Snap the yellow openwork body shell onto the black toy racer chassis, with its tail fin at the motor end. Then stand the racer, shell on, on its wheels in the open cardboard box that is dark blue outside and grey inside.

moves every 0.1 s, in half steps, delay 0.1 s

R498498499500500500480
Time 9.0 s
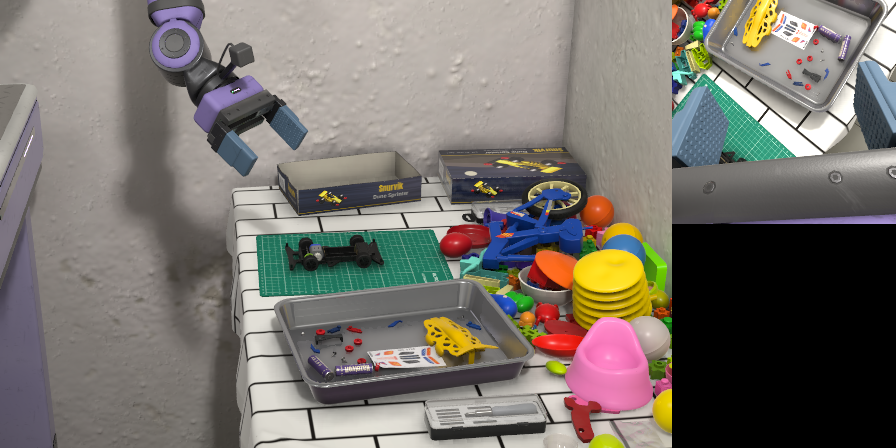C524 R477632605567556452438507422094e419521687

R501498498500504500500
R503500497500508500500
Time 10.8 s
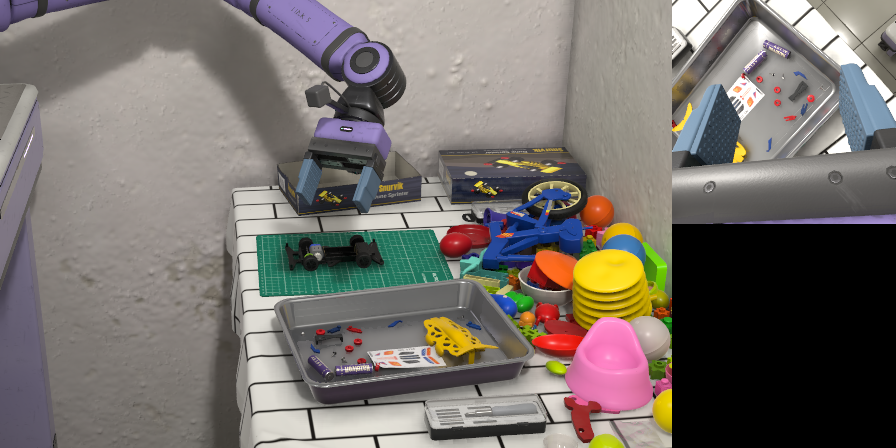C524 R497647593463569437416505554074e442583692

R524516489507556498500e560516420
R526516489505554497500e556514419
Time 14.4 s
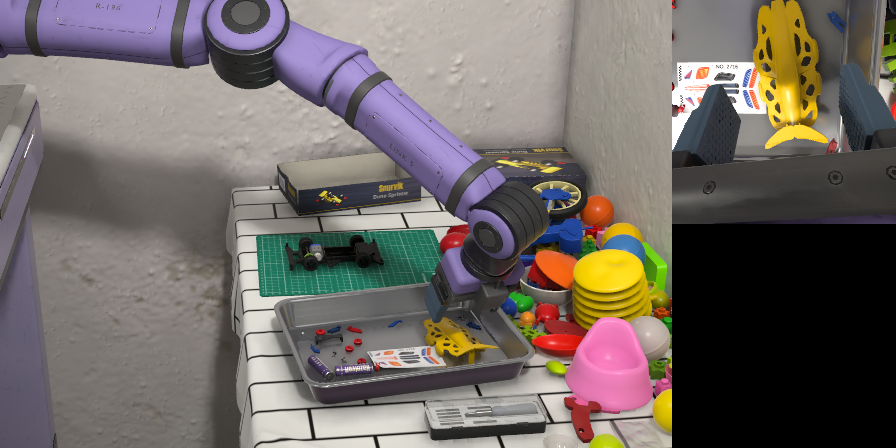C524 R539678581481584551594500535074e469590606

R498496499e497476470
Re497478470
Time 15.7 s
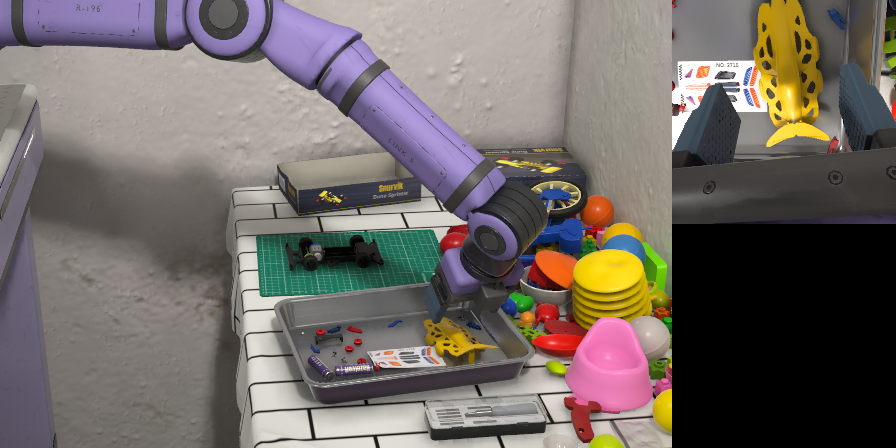C524 R539678581481584551594500534074e466581592

R492512504499500502500e498508487
R490520505499500504500e495512475
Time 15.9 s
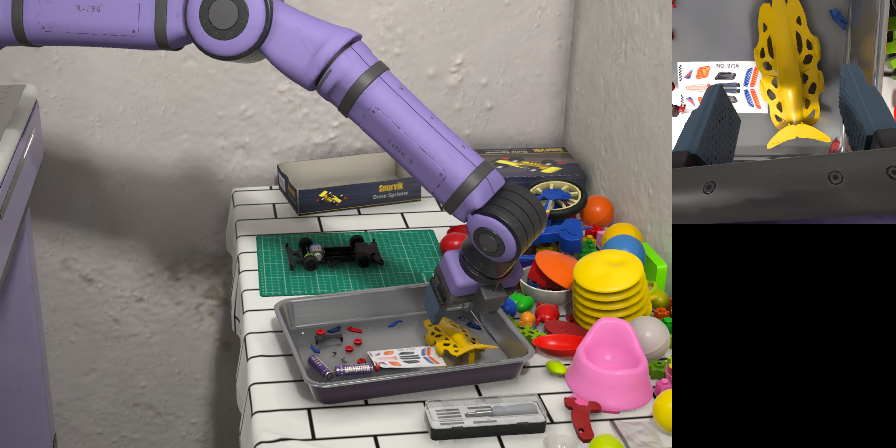C524 R538680582480584551594501534074e466582591

R487526507501500504500e492516470
R489526509e491516468
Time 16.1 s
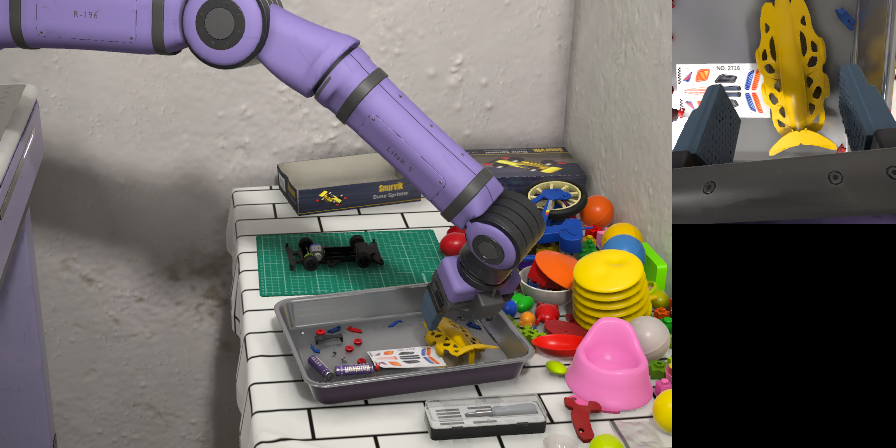C524 R537683582479583551594503534074e465584587

R491524510e490516464
R495520509e488516463
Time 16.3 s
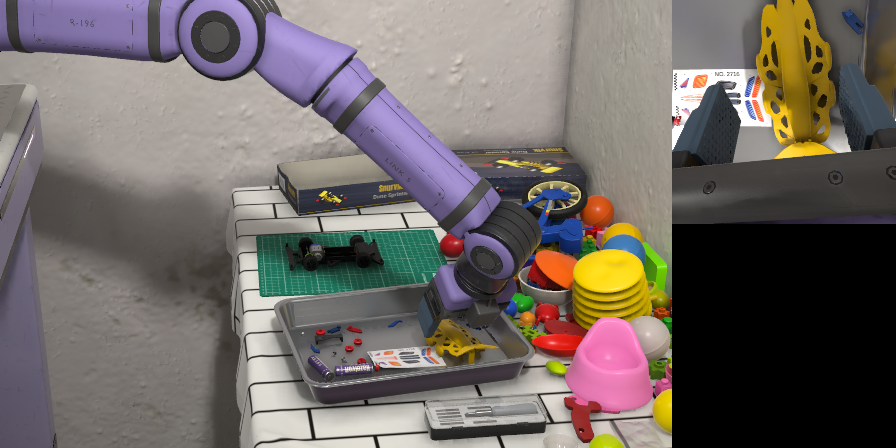C524 R536686583478583552594503534074e464585583

R500516508499500497500e490518465
R504508508e491514470
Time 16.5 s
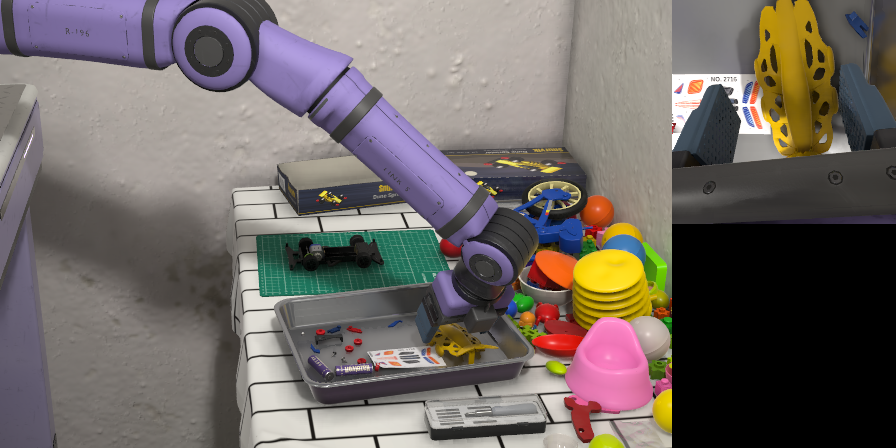C524 R536688584479583551594502535074e463587580

R506502506499500496500e491512474
R506500502e493508481
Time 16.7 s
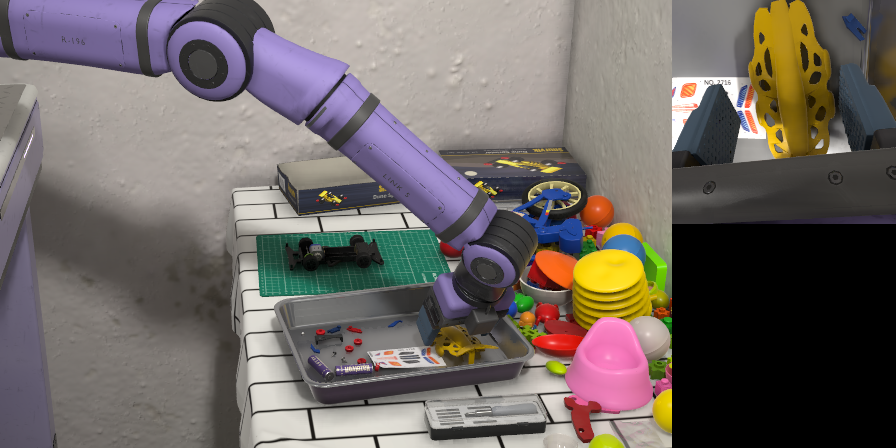C524 R537688585480584551594501535074e462588577

Re497506491
R499498502501500498500
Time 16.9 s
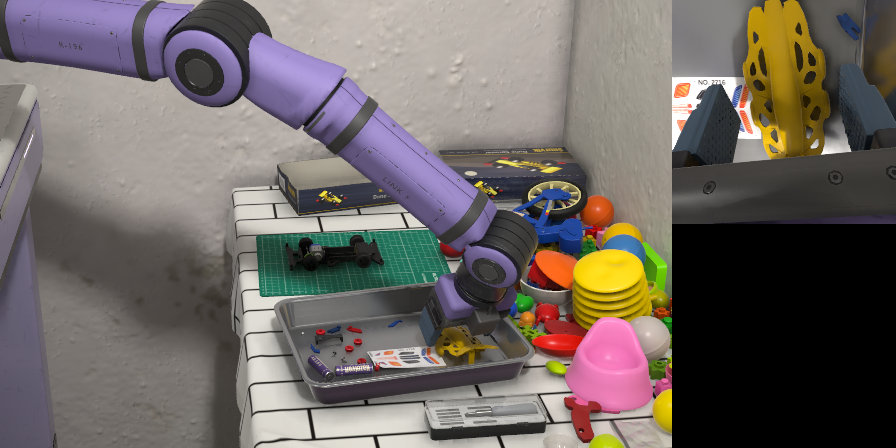C524 R538688585481584551594501535074e462588576

hold
R499496502
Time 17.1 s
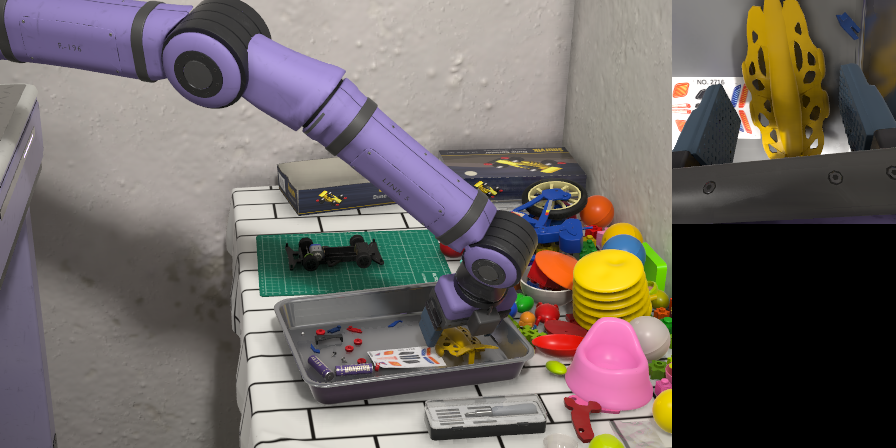C524 R538688585481584551594500535074e461588575

hold
R497498501500500500497
R497506503500500500496
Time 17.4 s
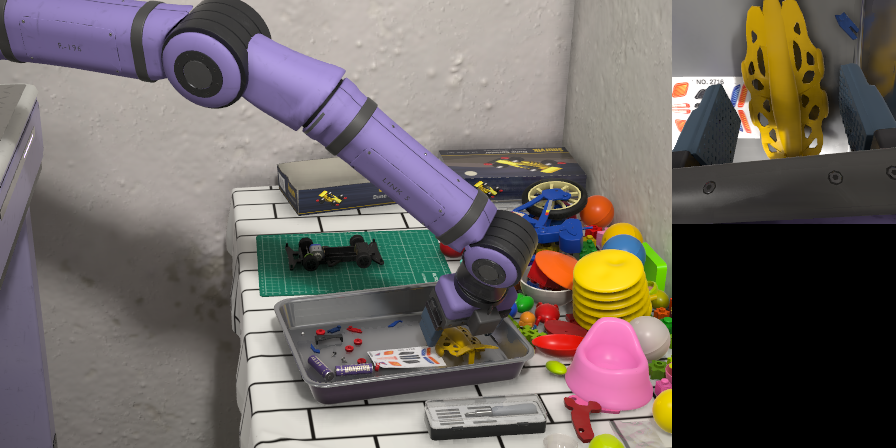C524 R538688585481584551594500535072e461588575

R497516503
R497514503
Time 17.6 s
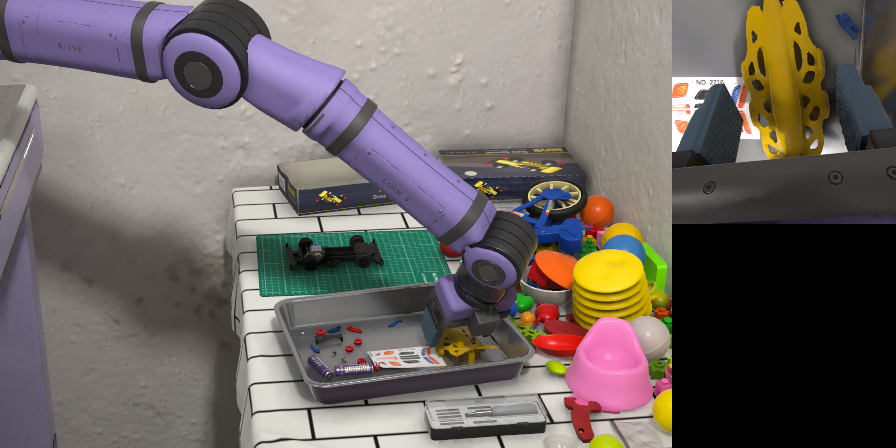C524 R538690585481584551594500535070e462590576

R497508501498500499497
hold
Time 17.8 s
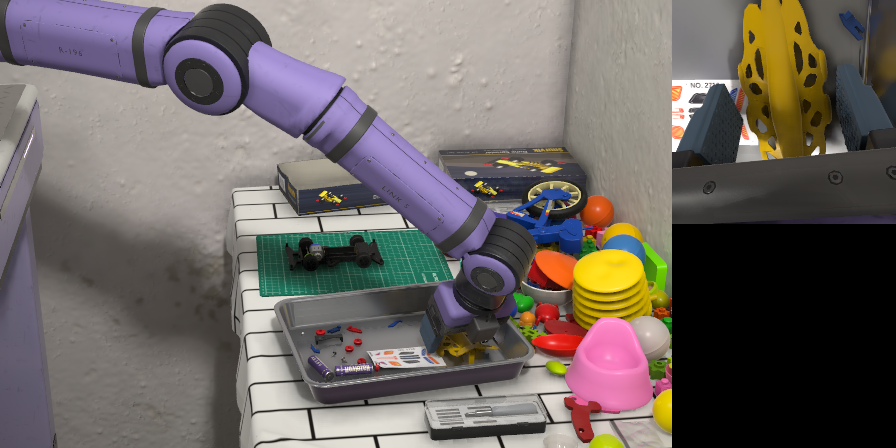C524 R537691585481584551594500535067e462591576

R497500501500500500497
hold
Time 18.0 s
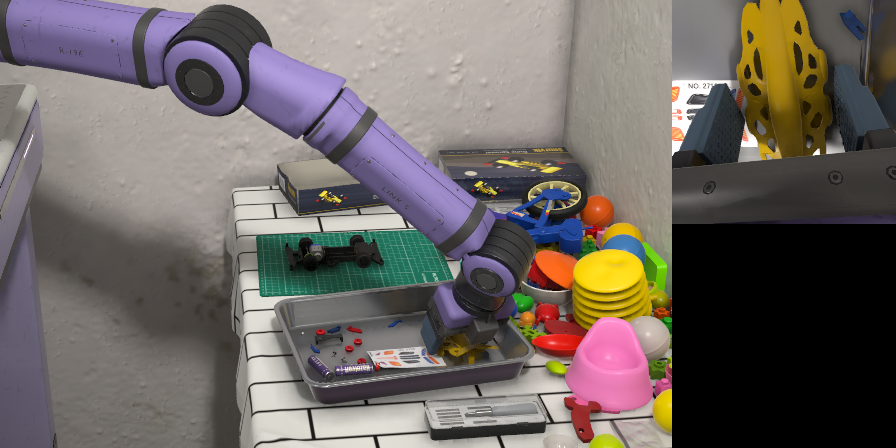C524 R537692585481584551594500535064e462591576

R498496499500502500497
hold
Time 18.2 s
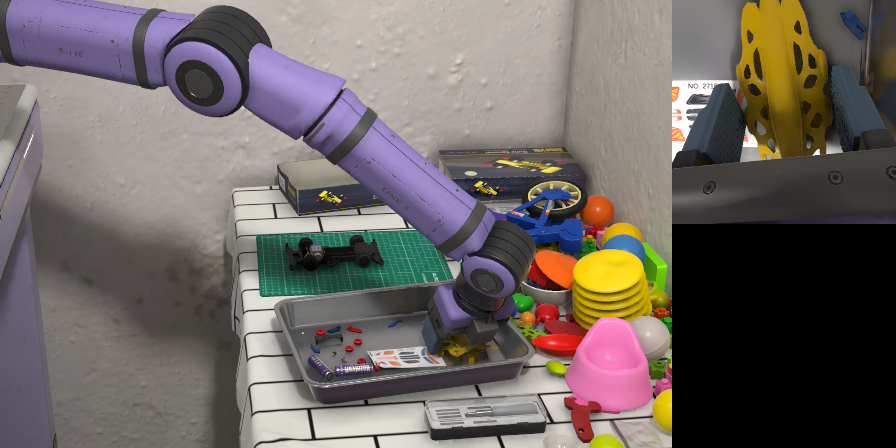C524 R537692585481584551594500534063e462591576

hold
R499486502500500500497
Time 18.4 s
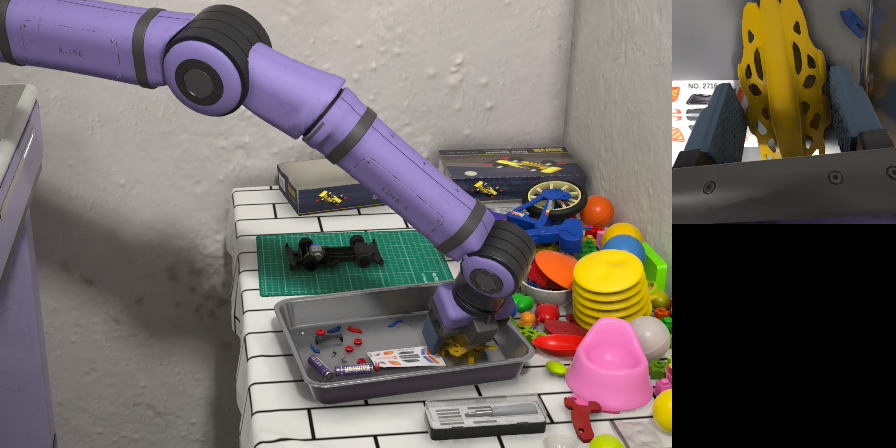C524 R537692585481584551594500534061e462591576

R499472502
R497448503
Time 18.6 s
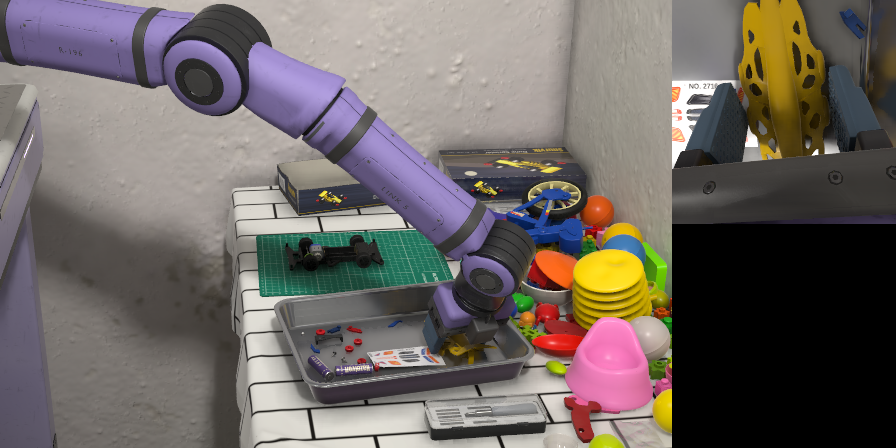C524 R538690585481584551594500534059e462588575

R496426507498504499497
R490416520490518497500
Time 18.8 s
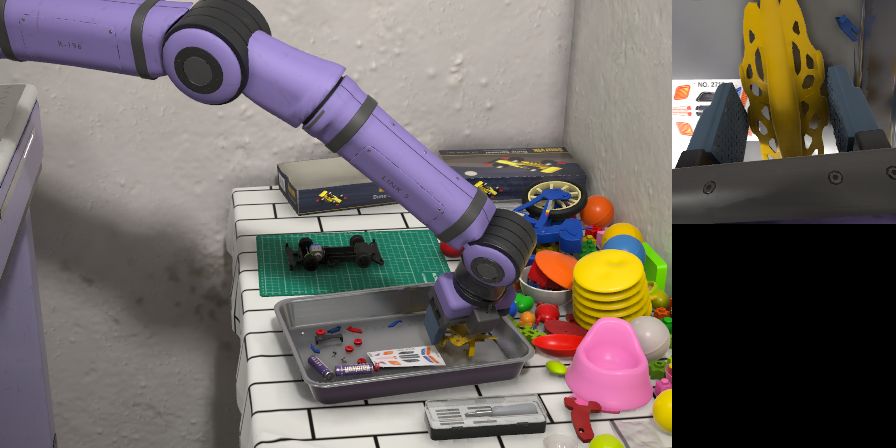C524 R537684585482584551594500533059e461580575

R481422536485534495500
R471442554483544495500
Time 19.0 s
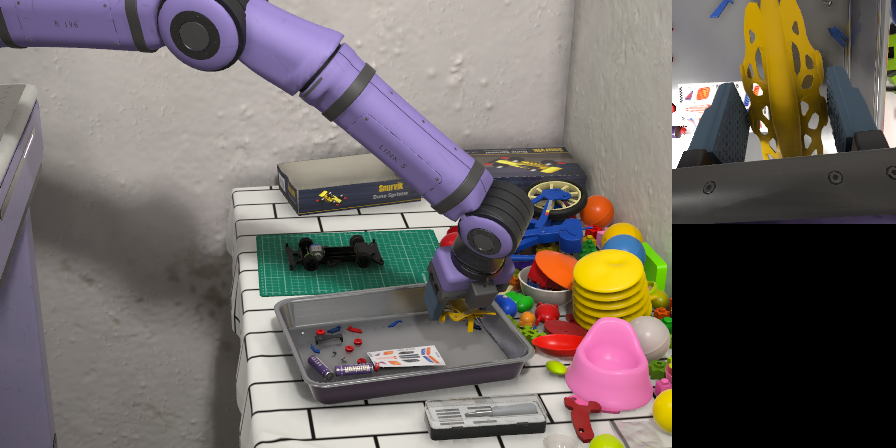C524 R536675588487586549597500525057e459564576

R463468564483550495497
R461486572485554493508
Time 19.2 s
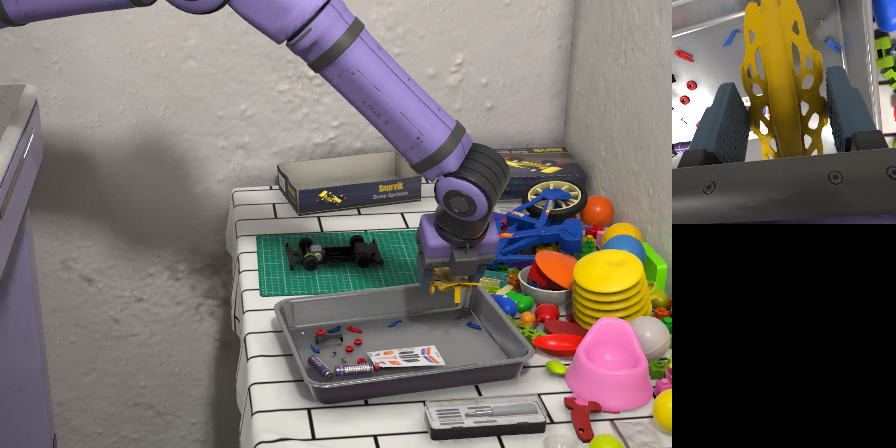C524 R533670595497590544600500507057e457551580

R459494571488554492500
R458498569492554493508
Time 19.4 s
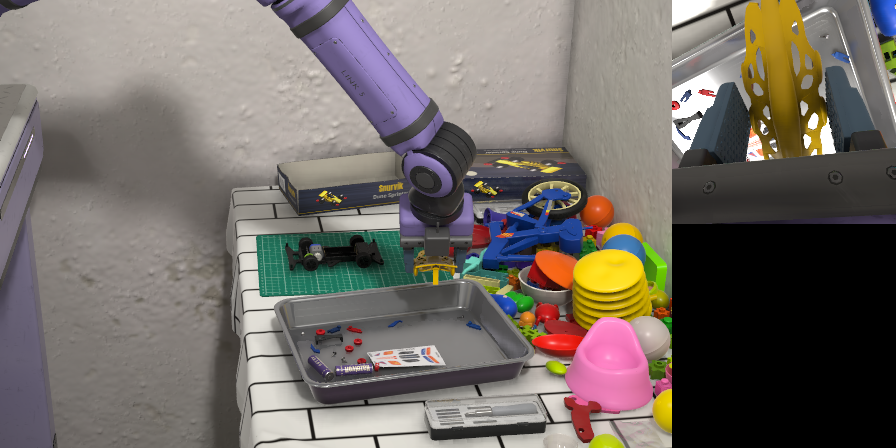C524 R529669602508592539599497486056e455542585

R459496571494554492500
R459496573496554492508
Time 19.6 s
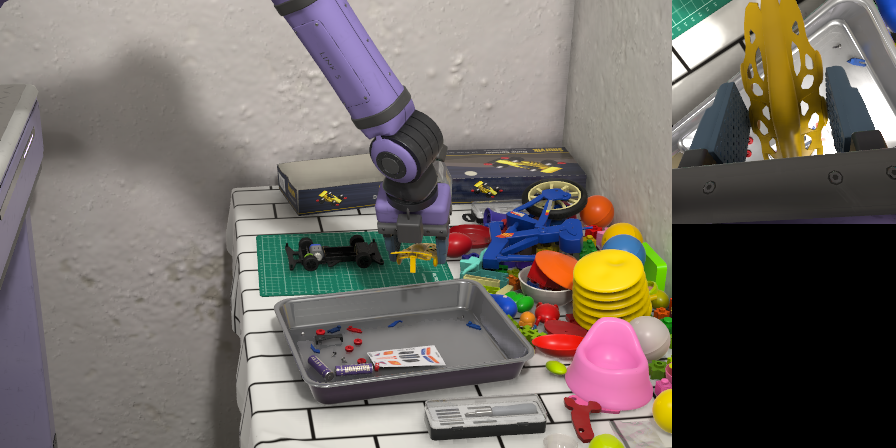C524 R524670610518593533594494466056e454536589

R459498571500552492500
R459498573502552492500
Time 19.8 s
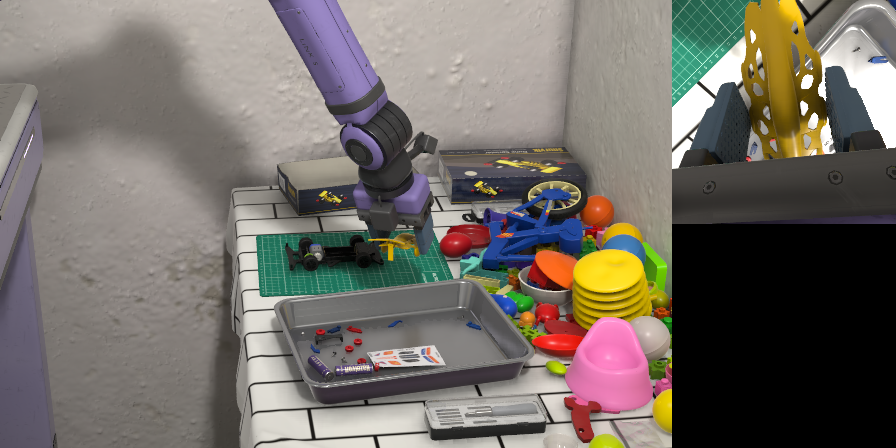C524 R519669618527592527585491447056e453533592

R459498571504550493500
R459498573507550492500e499512470
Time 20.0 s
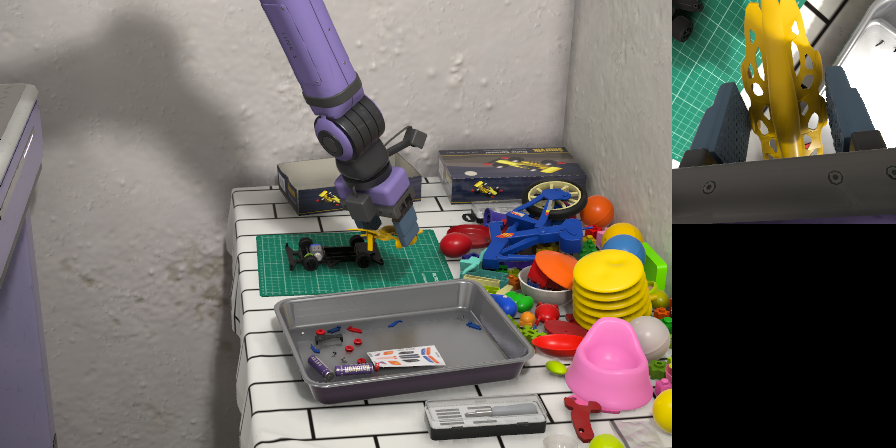C524 R515669626535591522572489432056e452532591

R458498569509550490500e504526461
R457498572511550491500e510538468
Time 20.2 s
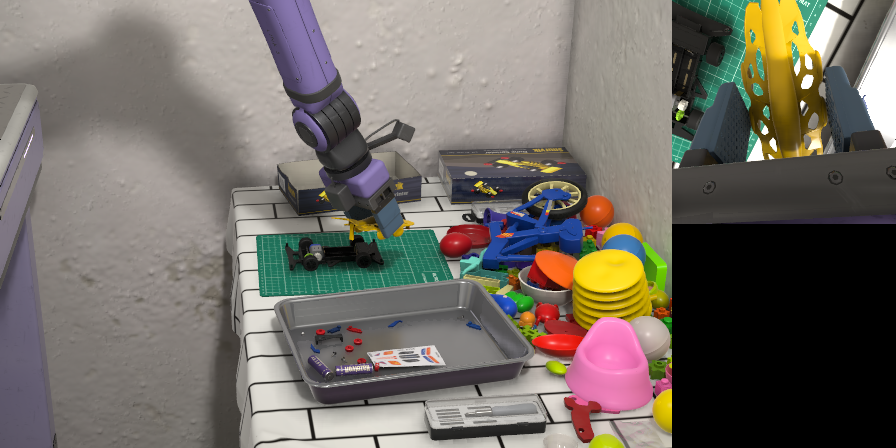C524 R510669633541589517557489419056e452534587

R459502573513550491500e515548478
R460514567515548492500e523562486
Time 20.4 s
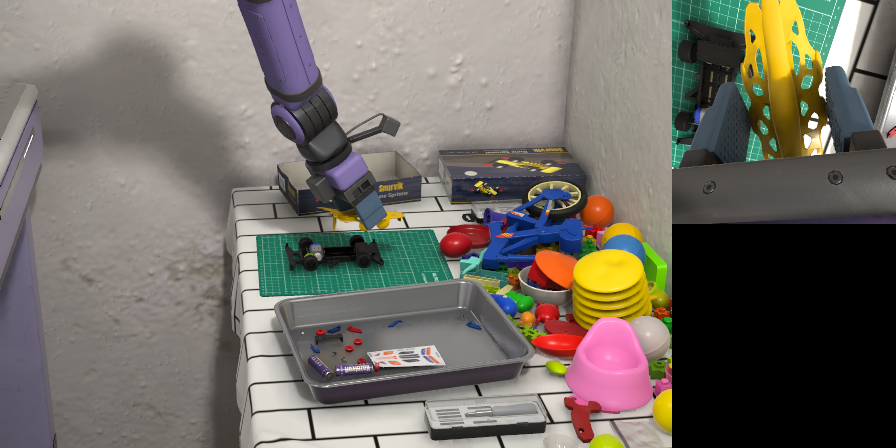C524 R506669641547587513540492409056e454539585

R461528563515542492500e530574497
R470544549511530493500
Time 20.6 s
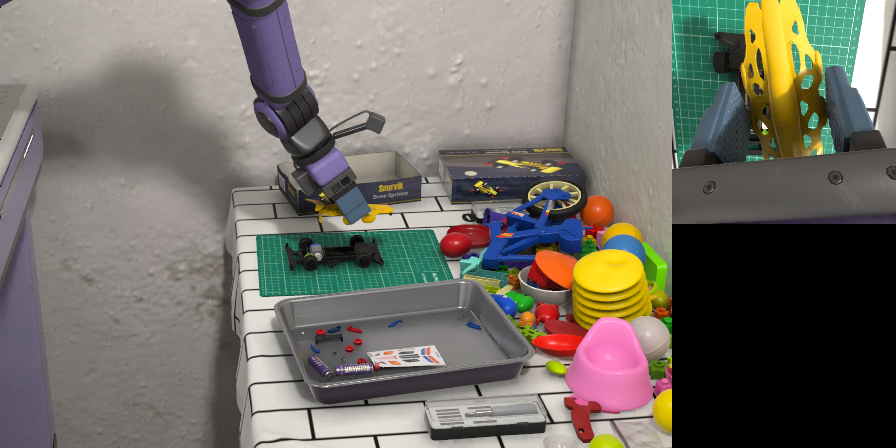C524 R501671648551586509523496403054e457547584

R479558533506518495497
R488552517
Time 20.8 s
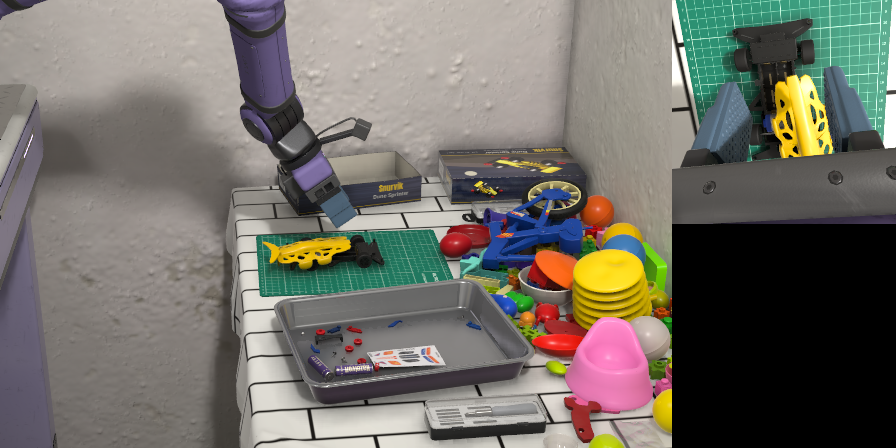C524 R499677653554584506513499401054e460556585

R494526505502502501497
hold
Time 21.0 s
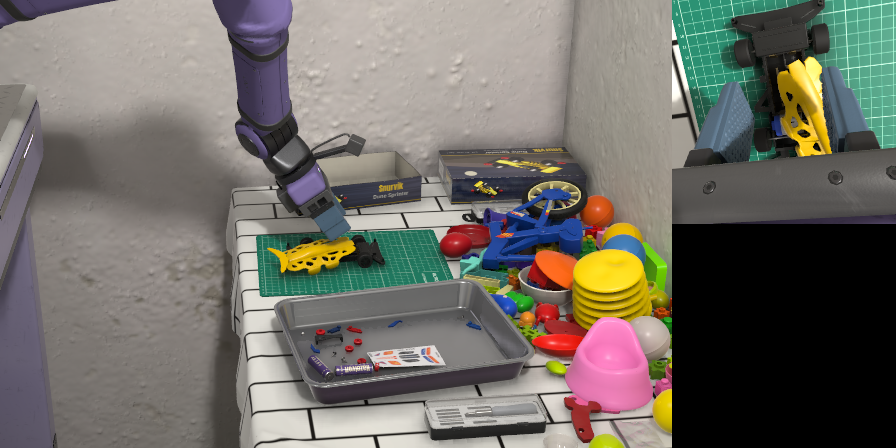C524 R498682655554584506511500401048e461560585

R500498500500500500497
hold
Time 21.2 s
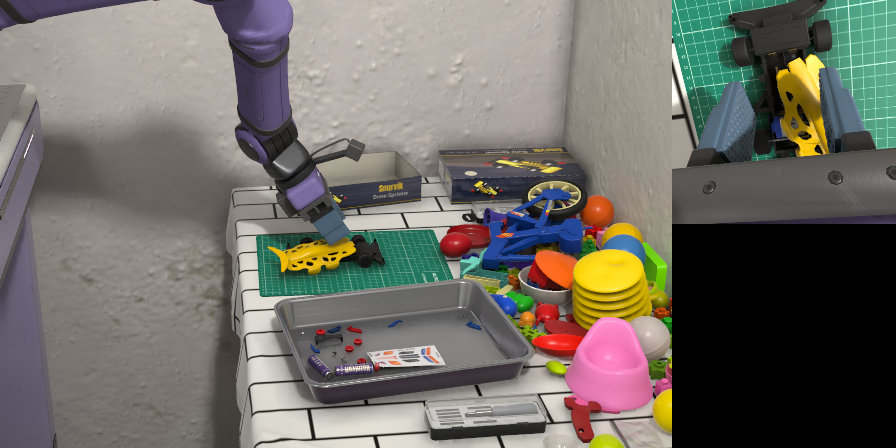C524 R498682655554584506511500401045e461560585

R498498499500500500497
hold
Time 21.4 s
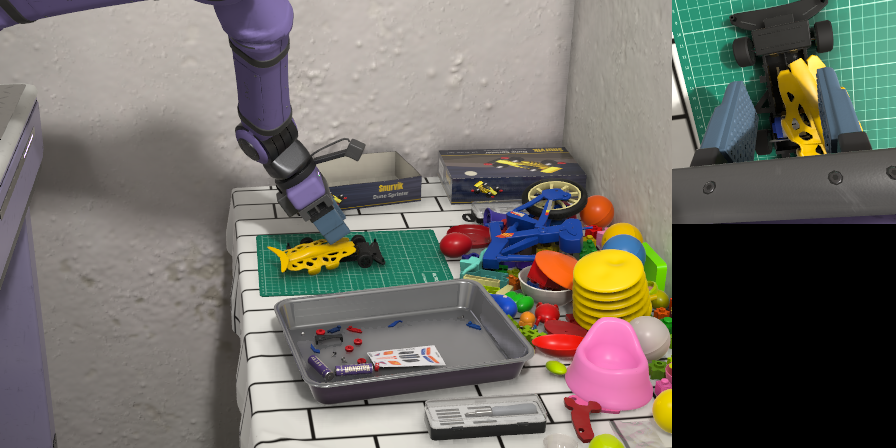C524 R498682655554584506511500401042e461560585

R497498501500500500532
hold
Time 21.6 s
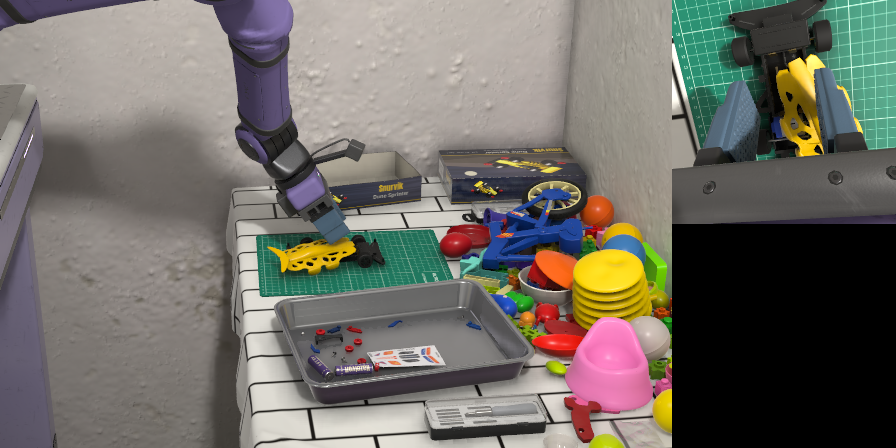C524 R498682654554584506511500401043e461560585

hold
hold
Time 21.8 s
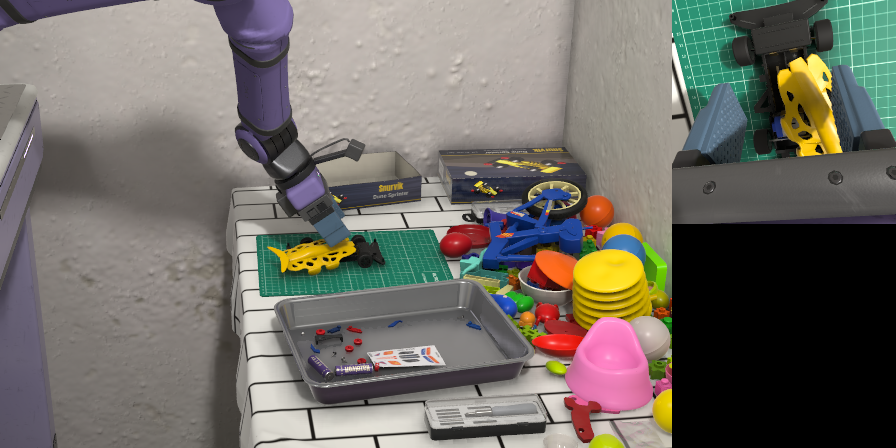C524 R498682655554584506511500401074e461560585

hold
hold
R498492499503498499496
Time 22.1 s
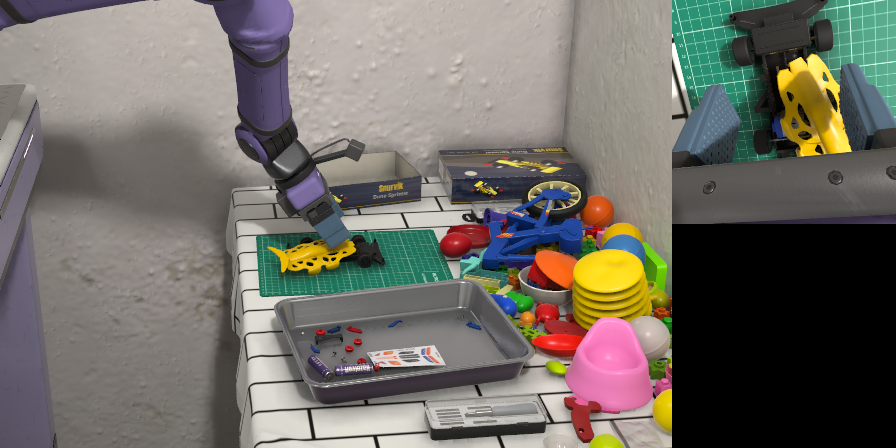C524 R498682655554584506511500401074e461560585

R496486499507494498500
R492484491514488496500
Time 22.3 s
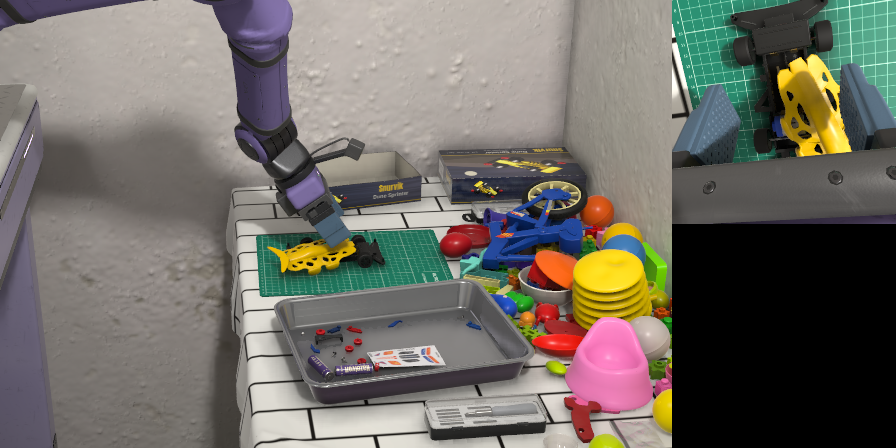C524 R498681654554584509513502401074e461559583

R488484486518482495500
R482490478522478496500
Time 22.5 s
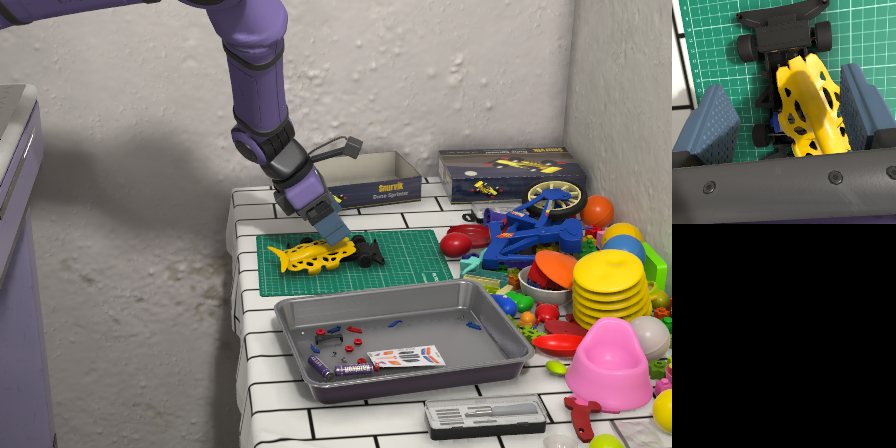C524 R497680653555582518519509402074e458560575

R478496476524478497500
R477498474524478497500
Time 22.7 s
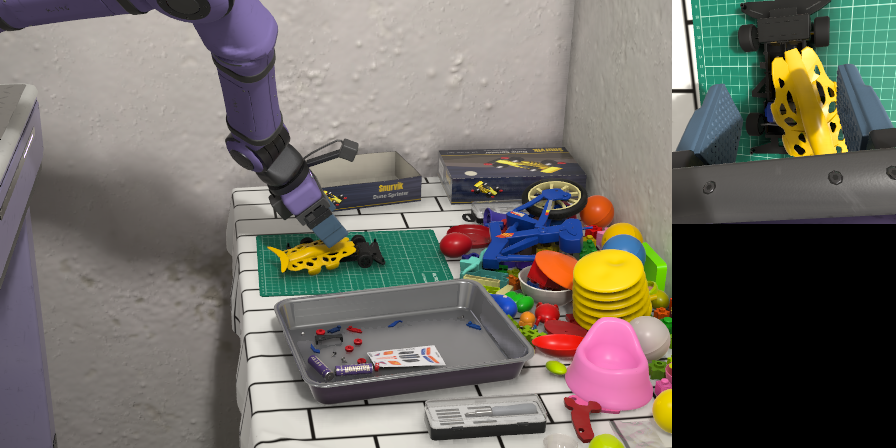C524 R494679650554579530527517405070e454564565

R477500474523478499500
R475506473517484499500
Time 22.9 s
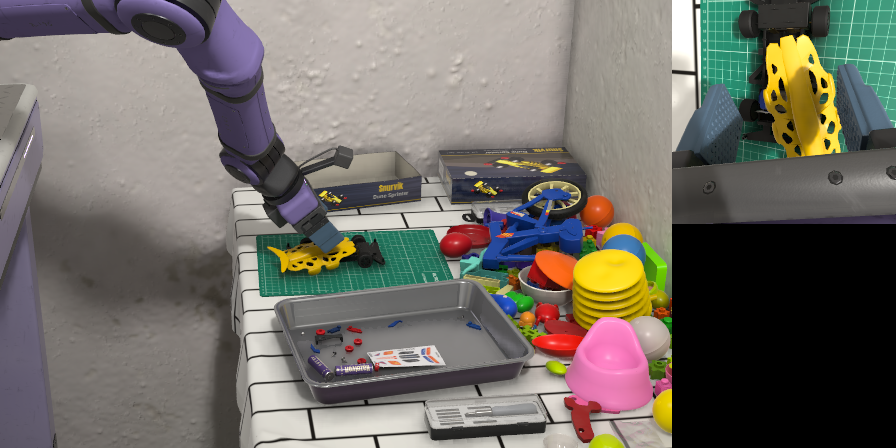C524 R492679648551575541535525410070e449568554

R476518476511490499500
R485530493506494500500
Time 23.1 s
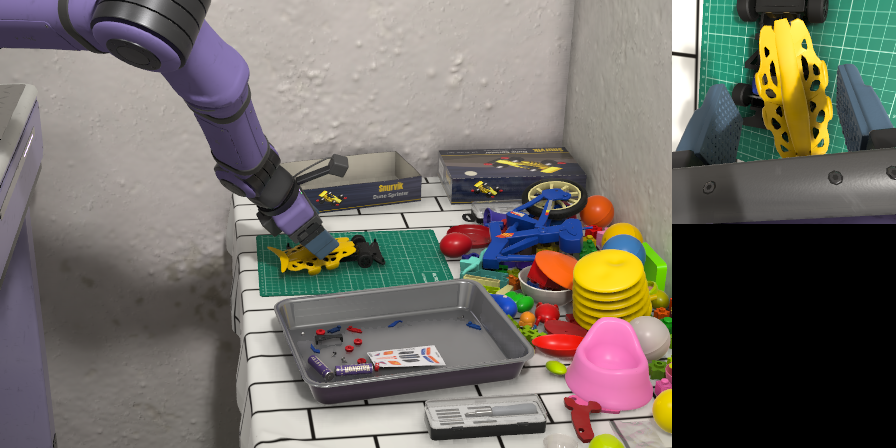C524 R490681645550573546539529412070e445573548

R494538506
R496532511
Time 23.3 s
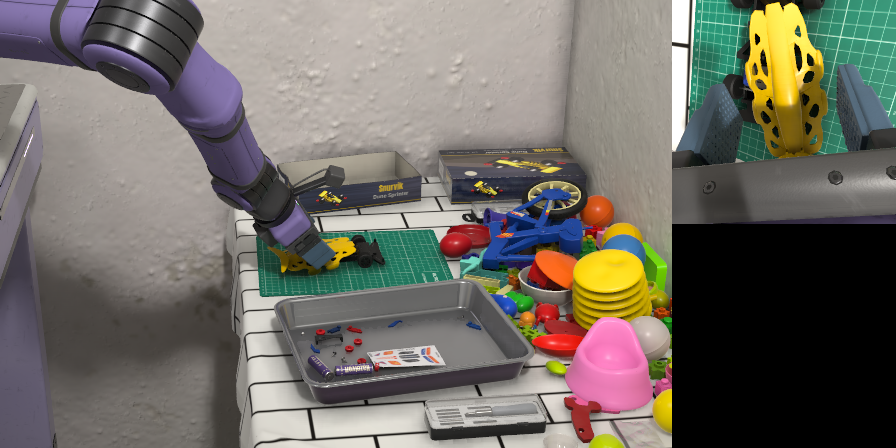C524 R489685645549573548540530413070e445578547

R498520508
R499508504
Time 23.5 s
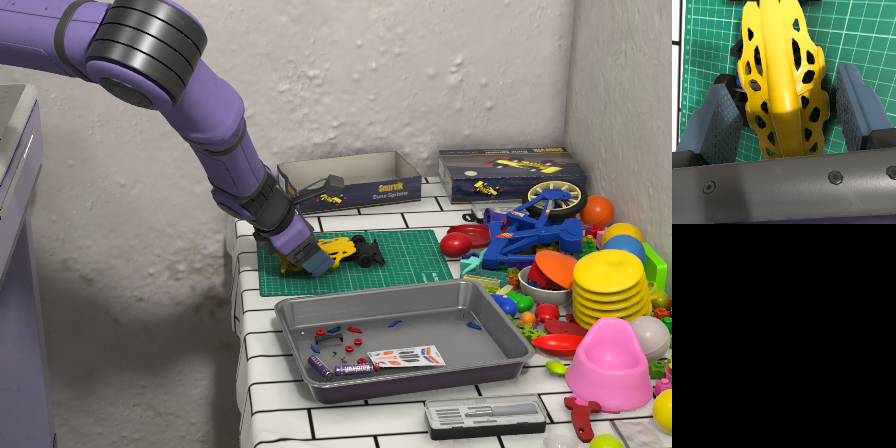C524 R489688646549573548540530413070e445581547

hold
hold
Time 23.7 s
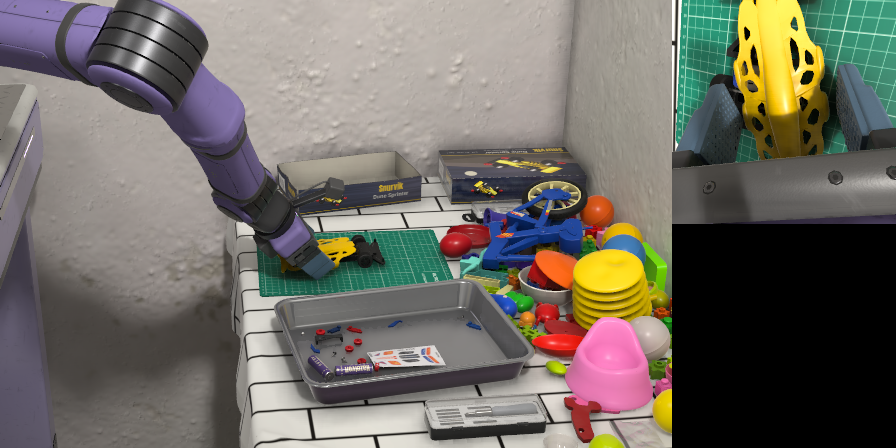C524 R489688646549573547540530413070e445581547

R501500504
R502500507500500500497
hold
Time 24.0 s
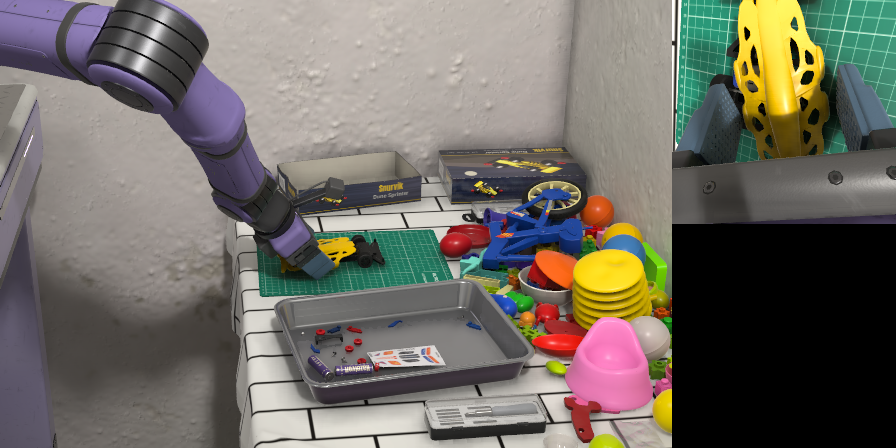C524 R489688646549573547539529413070e446581548

R500500506501500498497
hold
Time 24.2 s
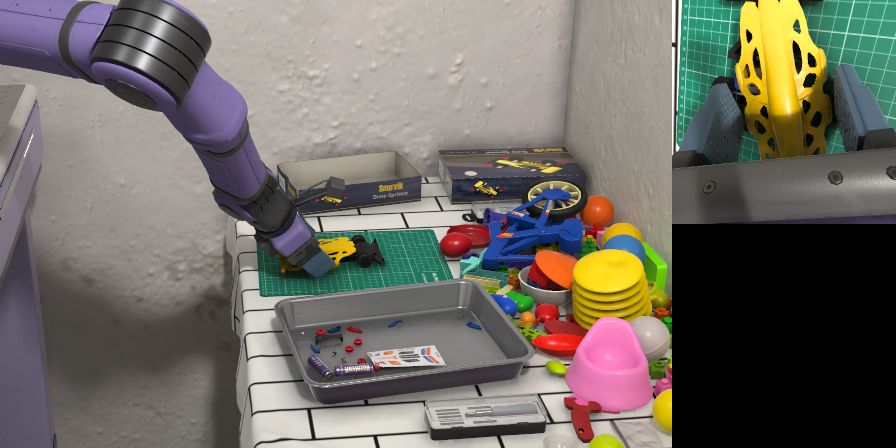C524 R490688647550573547539529413065e446581548

R497498501502500501497
hold
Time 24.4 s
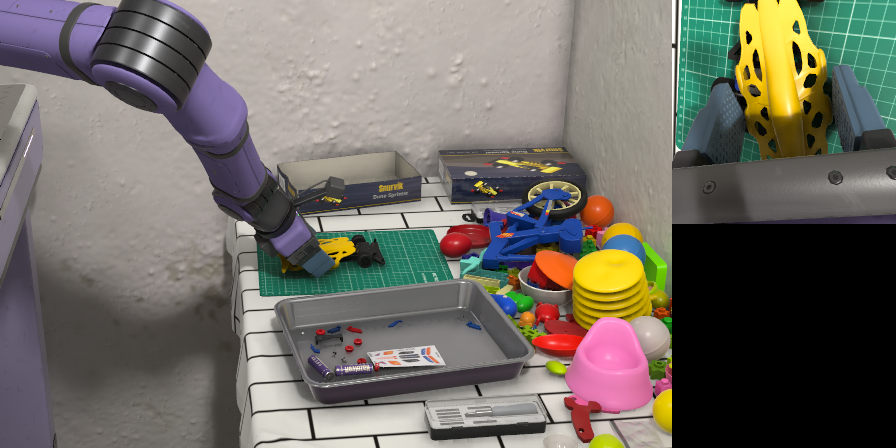C524 R489688647550573547539529413063e446582548

R499496502
R499486502500500500497
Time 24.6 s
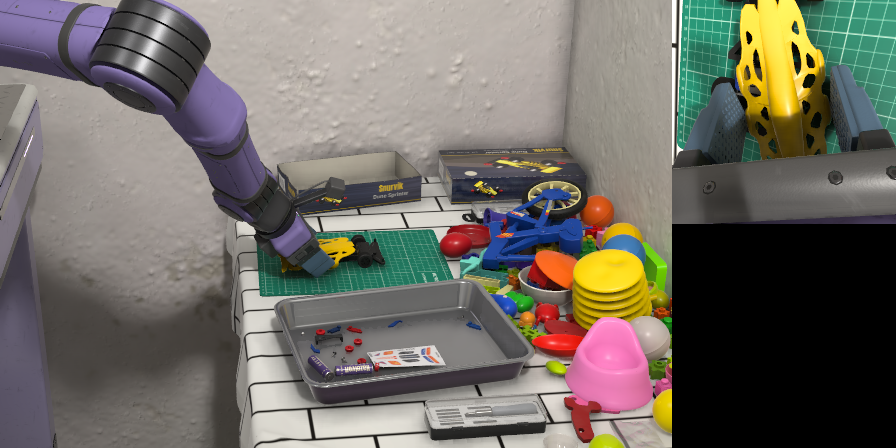C524 R489688647549573547539530413062e446582548

R499474502498500499500
R503464503490508499500
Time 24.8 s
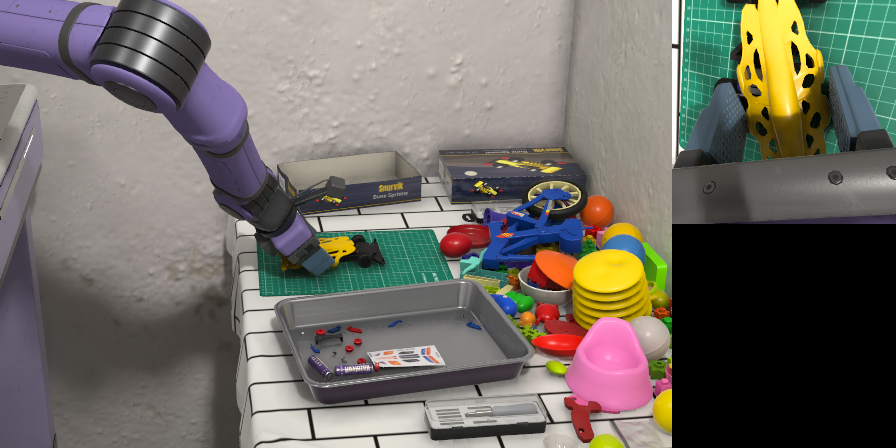C524 R489686647549573547539529413060e446579548

R510462507479518500497
R516470515474524502500
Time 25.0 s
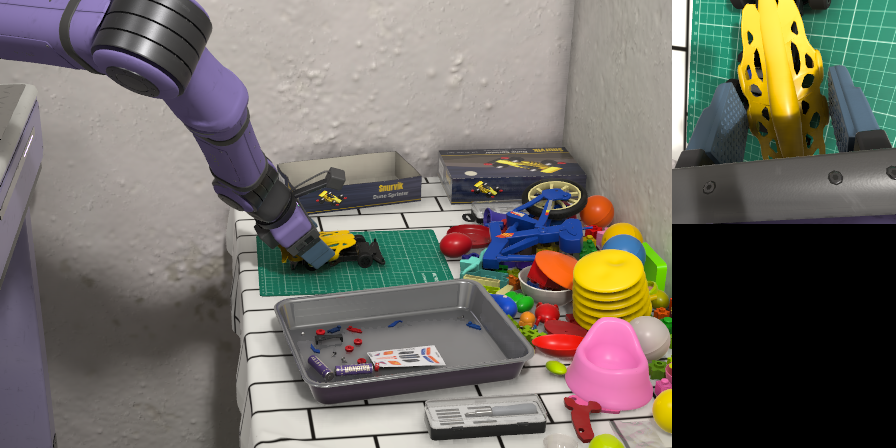C524 R490683647551575541536525410059e450571555

R521482521474524502500e548430615
R523492526474524504500e546444621
